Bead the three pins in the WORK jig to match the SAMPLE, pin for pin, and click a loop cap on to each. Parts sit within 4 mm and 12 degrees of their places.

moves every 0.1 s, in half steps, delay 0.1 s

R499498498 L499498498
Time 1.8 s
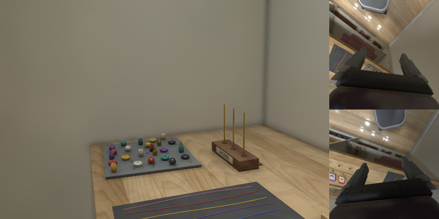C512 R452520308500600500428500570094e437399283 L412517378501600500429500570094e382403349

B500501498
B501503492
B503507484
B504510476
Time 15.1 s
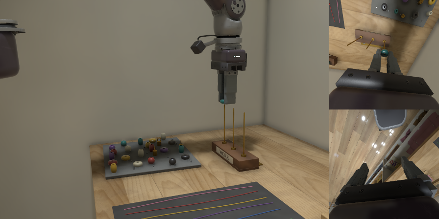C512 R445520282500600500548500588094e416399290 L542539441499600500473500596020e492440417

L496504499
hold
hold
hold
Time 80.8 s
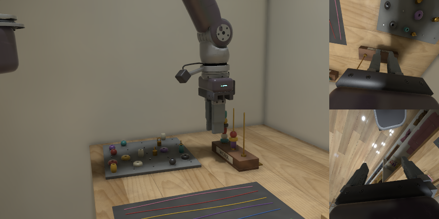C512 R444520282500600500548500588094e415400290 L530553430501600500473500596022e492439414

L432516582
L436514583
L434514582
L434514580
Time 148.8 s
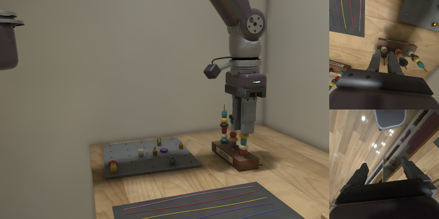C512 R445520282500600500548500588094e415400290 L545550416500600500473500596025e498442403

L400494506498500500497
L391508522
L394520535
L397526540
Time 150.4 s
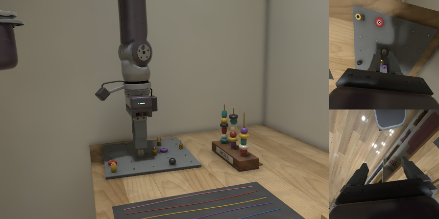C512 R444520282500600500548500588094e415400290 L485563434500600500473500596022e477436427

hold
hold
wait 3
L500514498
L500528498
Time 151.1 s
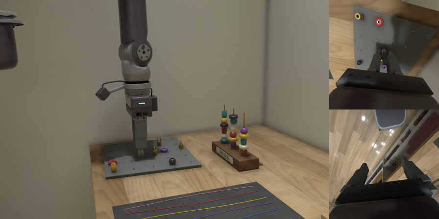C512 R444520282500600500548500588094e415400290 L485563434500600500473500596022e477436428

L499528498
L498518500
hold
L498500500
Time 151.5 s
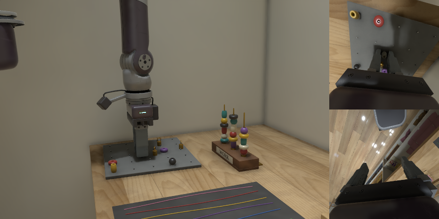C512 R444520282500600500548500588094e415400290 L485568434500600500473500596022e478442428

L498498500500500500478
hold
hold
hold
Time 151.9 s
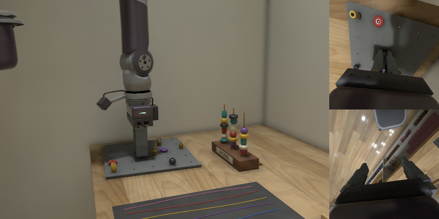C512 R444520282500600500548500588094e415400290 L485569434500600500473500596012e478442428

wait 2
L500480498
L503462497
L514442493
L529430491
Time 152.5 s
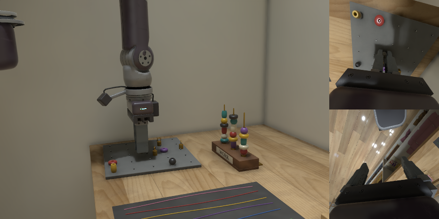C512 R444520282500600500548500588094e415400290 L486565434500600500473500596012e478438427

L549430484
L567440478
L581448475
L585452474
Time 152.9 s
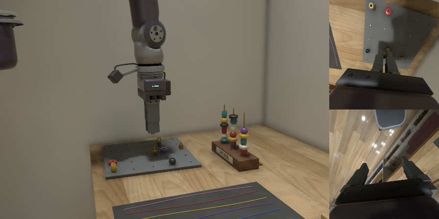C512 R444520282500600500548500588094e415400290 L496551431500600500473500596012e479427420

L585456474
L585456474
L585456474
L585458474
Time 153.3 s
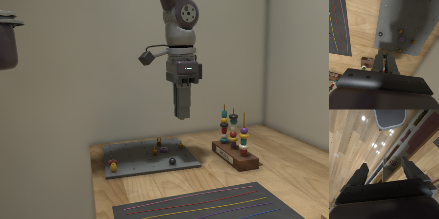C512 R445520282500600500548500588094e415400290 L514542425499600500473500596012e484423411

L587462474
L587466474500500498500
L582478475
L574488477
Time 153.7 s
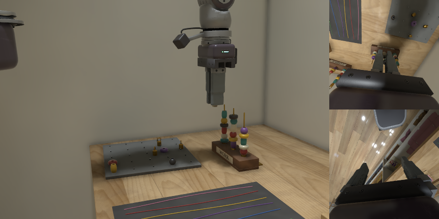C512 R445520282500600500548500588094e415400290 L533534420499600500473500596012e489425405

L554500483
L534506488
L516506494
hold
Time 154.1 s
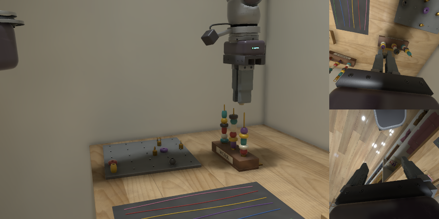C512 R445520282500600500548500588094e415400290 L546533416500600500473500596012e494431403

hold
hold
L498498500
hold
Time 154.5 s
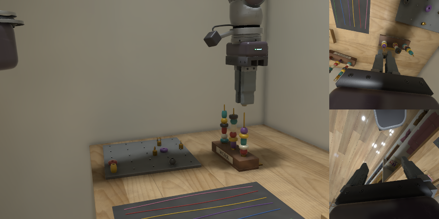C512 R444520282500600500548500588094e415400290 L547534416500600500473500596012e495432403

hold
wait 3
L496496499
hold
hold
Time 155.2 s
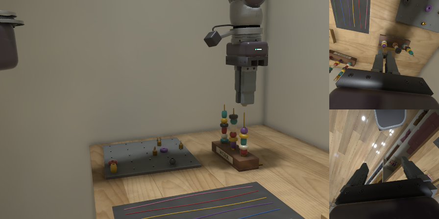C512 R444520282500600500548500588094e415400290 L547534416500600500473500596012e495432403

hold
L498506500
L498514500
L496518499
L496516499
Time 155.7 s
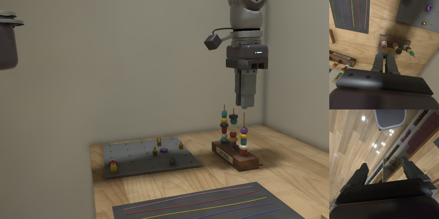C512 R444520282500600500548500588094e415400290 L547536416500600500473500596012e495433403

L496512499
L496510499
hold
L498500500
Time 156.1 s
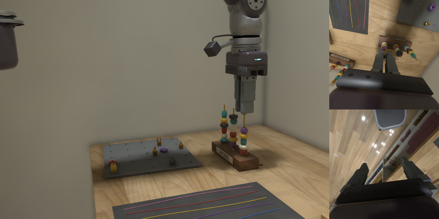C512 R444520282500600500548500588094e415400290 L546539416500600500473500596012e496435403

hold
hold
L498514500
L496528499
L496530499
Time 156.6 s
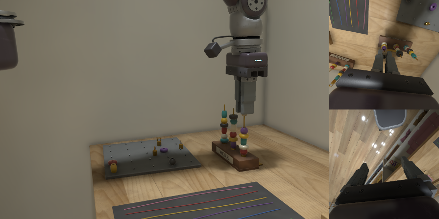C512 R444520282500600500548500588094e415400290 L547540416500600500473500596012e496437403

L498520500500500500510
L498508500500500500508
hold
hold
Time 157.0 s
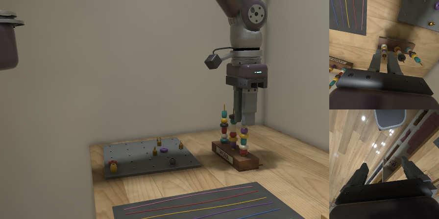C512 R445520282500600500548500588094e415400290 L547545416500600500473500596020e498440403

hold
hold
L483482496
L465464493
L443452498
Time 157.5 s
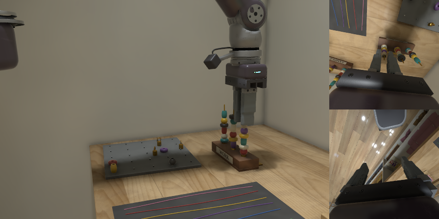C512 R445520282500600500548500588094e415400290 L545545416500600500473500596020e497439403

L427458511500502500500
L426494533500506500500
L435532554500512500500
L444554566500514502500
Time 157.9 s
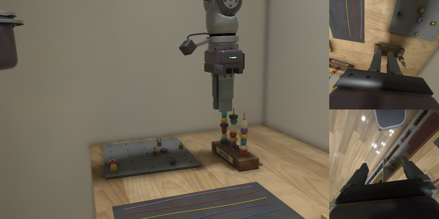C512 R444520282500600500548500588094e415400290 L532538419501600500475500597020e490427405

L448560567500514502500
L450560568500514500500
L449558565502514499500
L450552560502514499500
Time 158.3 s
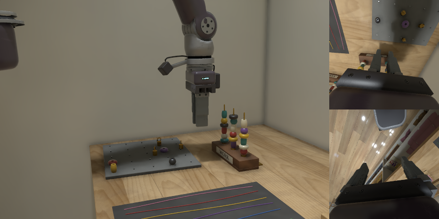C512 R445520282500600500548500588094e415400290 L522551433500600499485501599020e488435416

L457544555502514500500
L467534543500516500500
L478522530500514500500
L486510515502508500500
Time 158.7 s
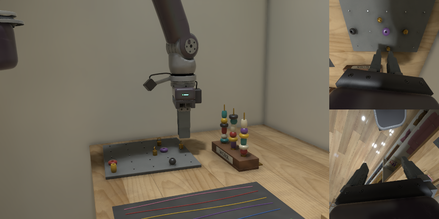C512 R444520282500600500548500588094e415400290 L513561444500600499496501600020e485443425

hold
hold
L498498500
hold
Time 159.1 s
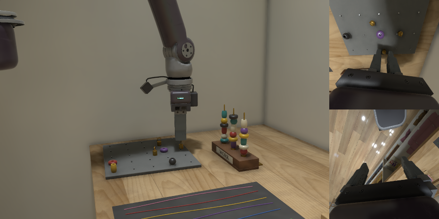C512 R444520282500600500548500588094e415400290 L511563446500600500499500600020e484444427

hold
hold
L498514500
L500528500
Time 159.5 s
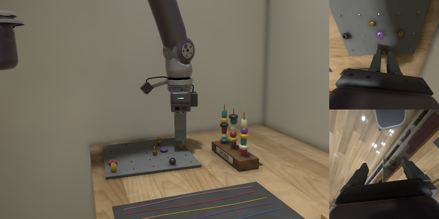C512 R444520282500600500548500588094e415400290 L511563446500600500499500600020e484444427

L500528500
L498518500
L496508499
hold
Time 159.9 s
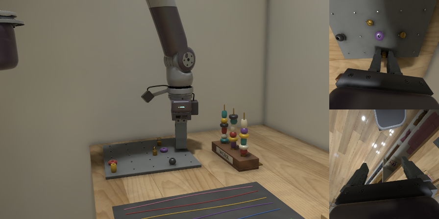C512 R445520282500600500548500588094e415400290 L511569446499600500499500600020e485449427

L498498500
L498498500500500498480
hold
hold
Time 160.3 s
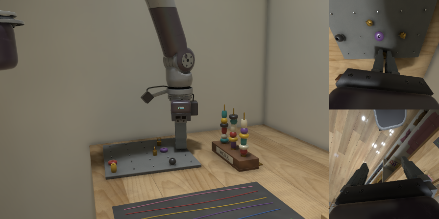C512 R444520282500600500548500588094e415400290 L511569446500600500499500600011e485449428

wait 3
L499480498
L502458499
L509430498500494500500
L517412496500488502500
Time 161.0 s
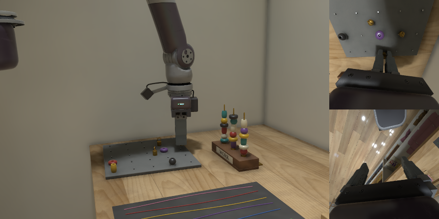C512 R445520282500600500548500588094e415400290 L512565446500600500499500600011e485446427

L531402491500486502500
L544402488500486500500
L557406487498486500500
L567414486498486501500
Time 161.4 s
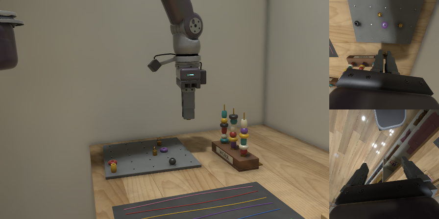C512 R444520282500600500548500588094e415400290 L518546445500600501490499599011e484432422

L574440484500486500500
L577468482500486500500
L562492485500486500500
L542504490500488498500
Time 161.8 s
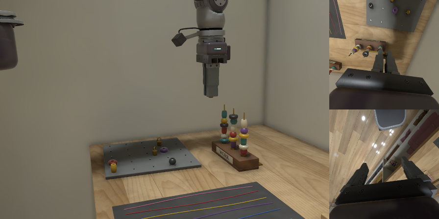C512 R444520282500600500548500588094e415400290 L534533442500600500480500598011e488430417

L520506495500492498500
hold
hold
hold
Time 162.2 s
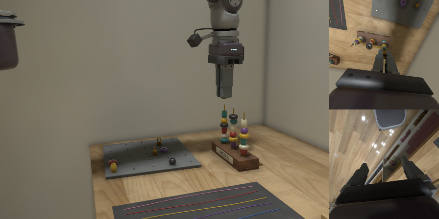C512 R445520282500600500548500588094e415400290 L540534441500600500474500596011e490434416

hold
L500498500
hold
hold
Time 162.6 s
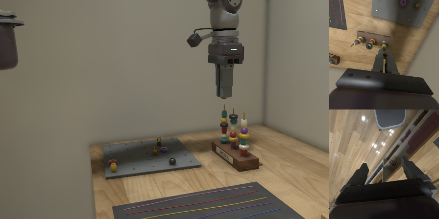C512 R444520282500600500548500588094e415400290 L540534441500600500474500597011e490434416

hold
L496506499
L498514500
L498516500
L498512500
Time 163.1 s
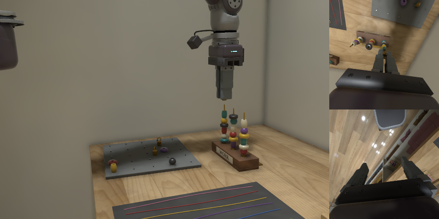C512 R444520282500600500548500588094e415400290 L540536441500600500474500597011e491435416

L498510500
L496510499
hold
hold
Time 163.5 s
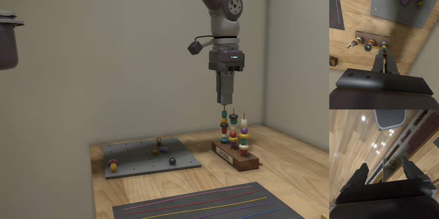C512 R444520282500600500548500588094e415400290 L540539441500600500474500597011e491438417

hold
L498506500
L498516500
L498520500
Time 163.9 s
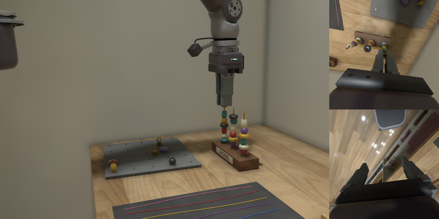C512 R444520282500600500548500588094e415400290 L540540441500600500474500597011e492438417

L494526499
L494528499
hold
hold
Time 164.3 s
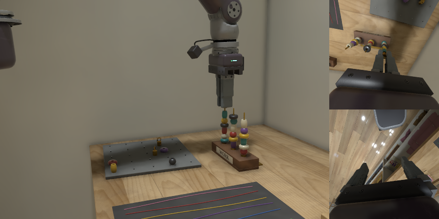C512 R444520282500600500548500588094e415400290 L540541441501600501474500597011e492440417

hold
L495508497
L493494496
L494488499
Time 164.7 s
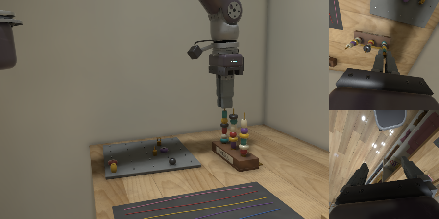C512 R444521282500600500548500588094e415400290 L540541441501600501474500597011e492440417

L496486499
hold
hold
L496494499
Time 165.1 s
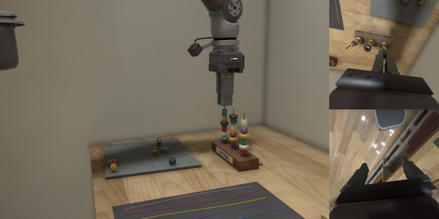C512 R444520282500600500548500588094e415400290 L540539441500600500474500597011e492438417

hold
hold
L496502499
L496504499500500500510
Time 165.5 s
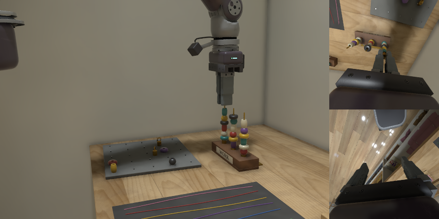C512 R445520282500600500548500588094e415400290 L540539441500600500474500597011e491438417

hold
L496500499
hold
hold
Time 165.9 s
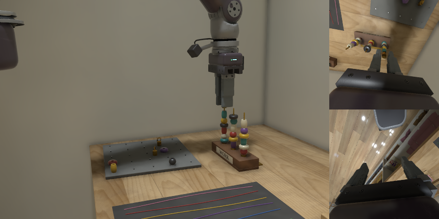C512 R444520282500600500548500588094e415400290 L540540441500600500474500597021e492438417

hold
L475490494
L450486487
L421496484
L403514484
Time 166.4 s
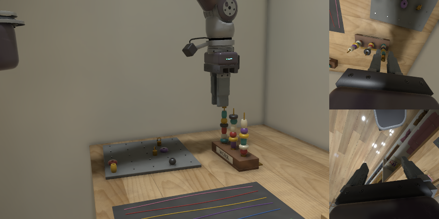C512 R445520282499600500548500588094e415400290 L535539440500600500474500597021e490434416

L400536487
L405554493
L406564495
L411562494
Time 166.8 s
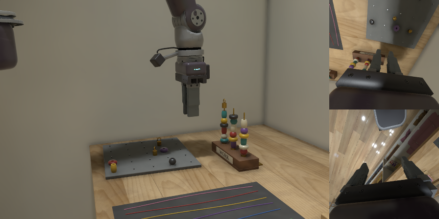C512 R444520282500600500548500588094e415400290 L516546437501600500474500597021e484430418

L417556494
L425548494
L443536496
L462524497
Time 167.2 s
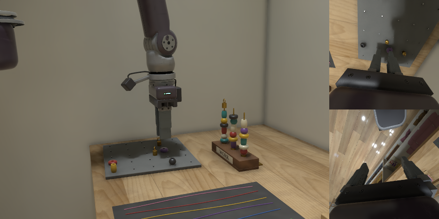C512 R444520282500600500548500588094e415400290 L498559436500600500474500597021e481435423

L478512499
L490504500
hold
hold
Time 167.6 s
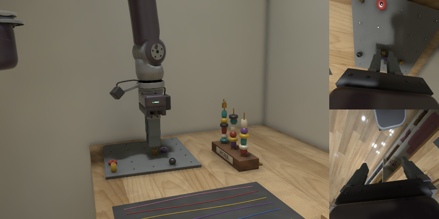C512 R444520282500600500548500588094e415400290 L493563436500600500474500597021e480438425

hold
hold
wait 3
L499514498
L500530498
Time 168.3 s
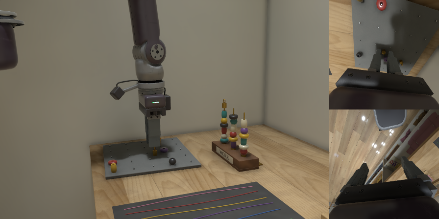C512 R444520282500600500548500588094e415400290 L493563436500600500474500597021e480438425

L500530498
L498518500
L498508500
hold
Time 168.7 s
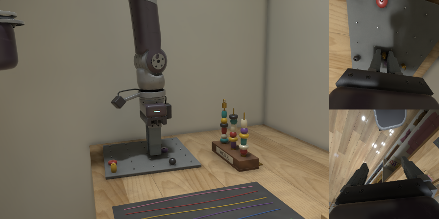C512 R445520282500600500548500588094e415400290 L494569435500600500474500597021e481443426

hold
L498496500500498500479
L498498500
L498498500
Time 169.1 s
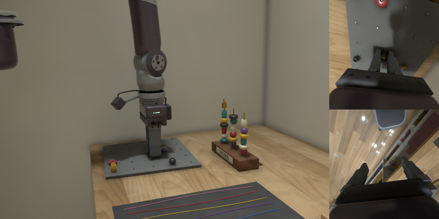C512 R444520282500600500548500588094e415400290 L493569435500600500473500596016e481443426

hold
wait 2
L500482500
L502462499
L511442497500494500500
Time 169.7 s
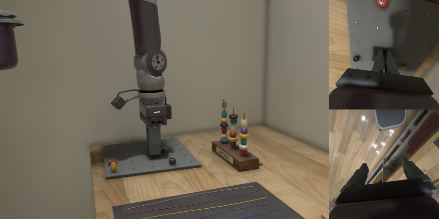C512 R444520282500600500548500588094e415400290 L494568436500600500473500596011e481442426

L524428494500486500500
L543426492498482500500
L562428491498482500500
L575436488500482502500
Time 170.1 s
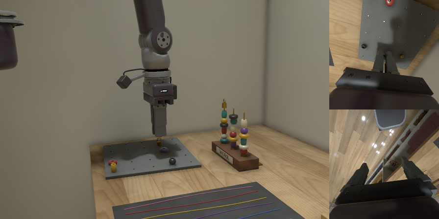C512 R444520282500600500548500588094e415400290 L499554435500600500465500594011e480431422

L580442487500482500500
L580446487500484500500
L580446485500484500500
L582450486500482500500
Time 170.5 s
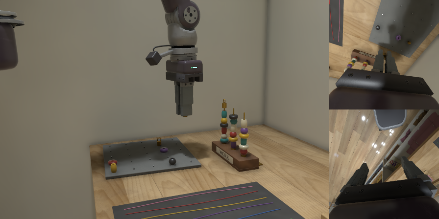C512 R445520282500600500548500588094e415400290 L516542432500600500453499589011e483425415

L584458486499482498500
L582474487499482498500
L573488487500484498500
L556500489500484498500
